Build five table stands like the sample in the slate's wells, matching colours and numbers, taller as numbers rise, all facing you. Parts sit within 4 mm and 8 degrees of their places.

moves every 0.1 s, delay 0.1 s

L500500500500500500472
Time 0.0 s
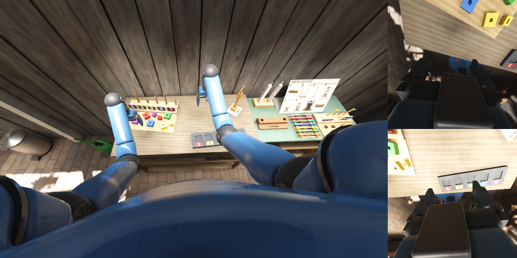C561 R522662387500600500599500513094e539628313 L407676357500600500599500513094e431638284

R502503494501500500500 L502501497500498500500
R504508484503500501500 L505504493500495500500
R507515472506500501500 L508507488500492500500
R509520462508500501500 L511509483500489500500
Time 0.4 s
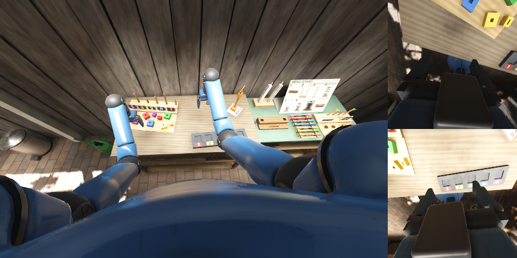C561 R523664383499600503599500513094e540631309 L408678355500600500598500518086e432639282

R511523456509500501500 L514511479500487500500
R511523455509500501500 L515512478500486500500
R511522454508500501500 L514512478500485500500
R511521453506500501500 L513512478500485500500
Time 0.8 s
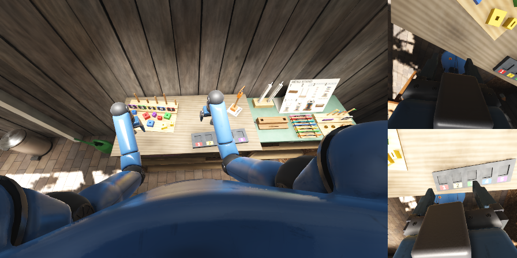C561 R527674364498599517599500513094e545644286 L414683346500600500593500537066e435643274

R510519453505500501500 L513511478500486500500
R510517452503500500500 L514510479500486500500
R511515450502500500500 L513509478500485500500
R510514449 L513508478500485499500
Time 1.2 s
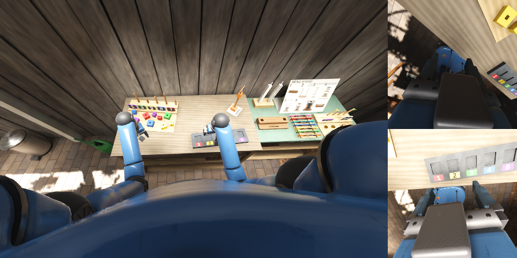C561 R532682343497597524599500513094e552650258 L420688337500600500582500557066e440647263

R510513448 L513507478500485499500
R511512448499500500500 L513507478500485500500
R511512448498500500500 L513508478500486500500
R511512448497500500500 L514508478500486500500
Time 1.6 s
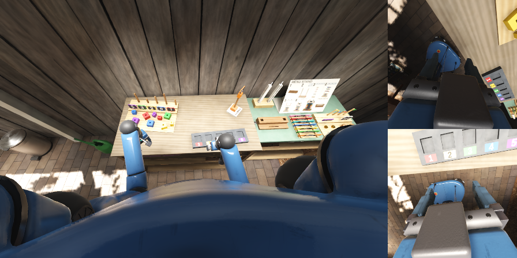C561 R536688320497597524599500513094e559647233 L425691327500600500567500575066e443649252

R512512448495500499500 L514507478500485500500
R513512448493500499500 L514506479500485500500
R514512448492500499500 L514505480500486500500
R514512448491500499500 L514505481500487500500
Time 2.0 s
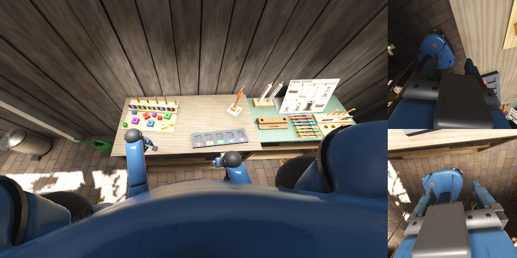C561 R541693297498599516599500513094e566638213 L431694317500600501548500588066e445650241

R513511452491500499500 L512504483500488500500
R511509459492500499500 L509503487500490499500
R508507470493500499500 L506503490499493499500
R505505480495500499500 L505502494499496500500
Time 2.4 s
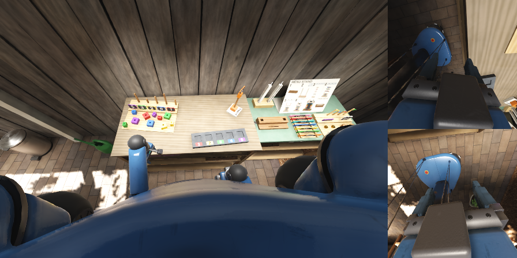C561 R546698277499600504599500513094e569628200 L436696311500600501533499595066e447649233

R503503490 L503501497500498500500
R501501496
hold
hold
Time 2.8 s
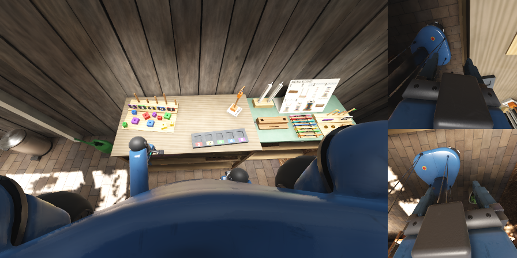C561 R547699273500600501599500513094e569626197 L437696309500600500530500595066e447649230

hold
B500500499
B501502493
B503505481
B506508468
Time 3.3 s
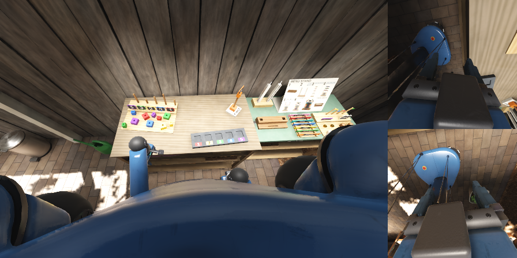C561 R547699273500600501599500513094e570626197 L437696309500600500530500595066e447649230

B509511457
B510514447
B512516438
B513517432
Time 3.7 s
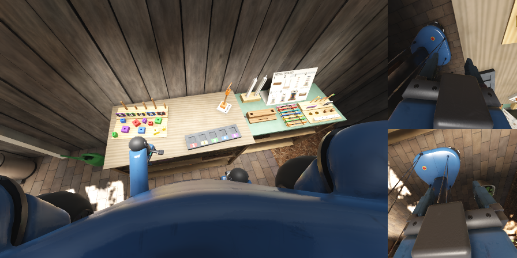C561 R547699273500600501599500513094e571626198 L437696309500600500530500595066e448649229

B514518428
B514519425
B514518425
B514518428
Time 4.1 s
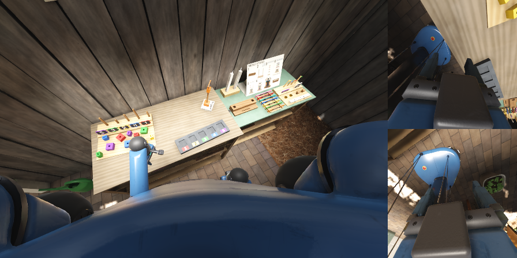C561 R547699273500600501599500513094e572626198 L437696309500600500530500595066e448649229

B513517433
B512515439
B510513447
B508511457
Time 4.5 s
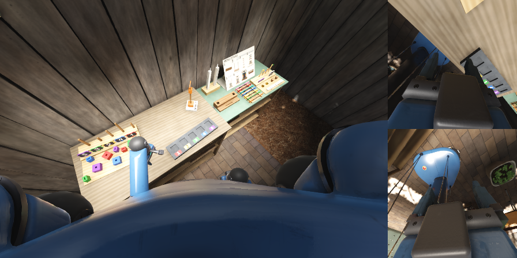C561 R548699273500600501599500513094e572626198 L437696309500600500530500595066e448649229

B506508468
B503504481
hold
hold
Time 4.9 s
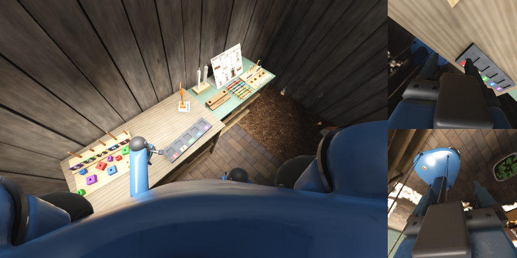C561 R548699272500600500599500513094e570626197 L437696309500600500530500595066e447649230

hold
hold
hold
L498500501500500500497
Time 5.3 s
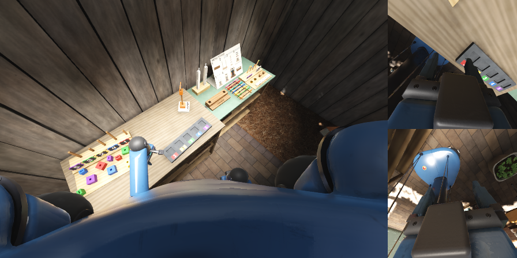C561 R547699273500600501599500513094e569626197 L437696309500600500530500595066e446649231

L492496500
L485492499
L473493498
L461497498
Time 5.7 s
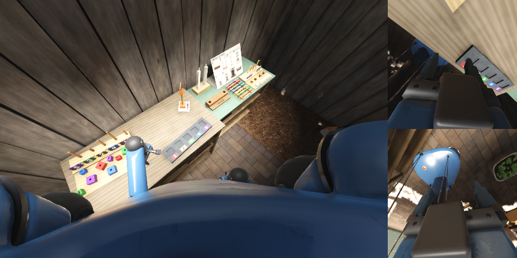C561 R547699273500600501599500513094e570626197 L432694309500600500530500595063e447649231

L454500498
L450501498
L449501498
L450501498
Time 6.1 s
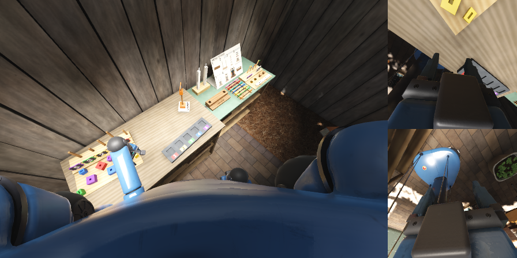C561 R547699273500600501599500513094e570626197 L412694308501600501530499595063e448649237

L450502498500499501500
L449502498
L449501497
L449501498
